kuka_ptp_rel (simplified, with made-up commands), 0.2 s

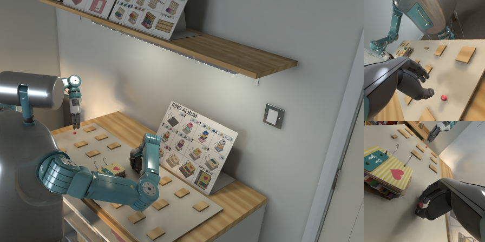R joints 71 24 -55 87 75 -73 -26, 556 -47 28, 0 0 -100, 26 97 0, 23, tips 15 28 125, 23 66 125, 6 66 125. L joints 97 58 -84 61 123 -101 -104, 505 404 81, 0 0 -100, 36 93 0, 28, tips 15 -24 125, 24 -68 126, 7 -67 125. Torso joints 214. Base. Camera -363 -1175 1005, 65 62 -44, 71 -70 8

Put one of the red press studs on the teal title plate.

R: PTP_REL {A1 -0.01, A2 0.04, A3 0.01, A4 0.10, A5 -0.01, A6 -0.01, A7 0.05}
R: GRIP(23.0)
L: PTP_REL {A1 -2.18, A2 -0.78, A3 0.21, A4 -5.91, A5 -0.54, A6 0.77, A7 -2.81}
L: GRIP(26.7)
L: SET_thumb({thumb_x 0.0, thumb_y 3.4, thumb_z 0.0})
L: SET_index({index_x 0.0, index_y -1.6, index_z 0.0})
L: SET_middle({middle_x -1.0, middle_y 0.0, middle_z 0.0})
